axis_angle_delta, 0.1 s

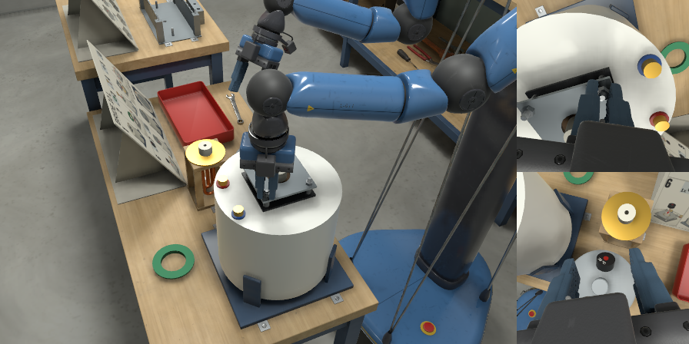R 464 -322 1013, 51 15 -85, 28 -96 0, 56. L 590 -25 1009, 0 0 -100, 79 -61 0, 12. Base. Camera 955 526 1691, -38 -61 -69, -85 52 1

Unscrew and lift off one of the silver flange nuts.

right position: 0.0 0.0 0.0
left position: -0.1 0.0 0.1; rotation: 0.00 0.00 1.00 28.5; gripper: 0.0
base: 0.0 0.0 0.0
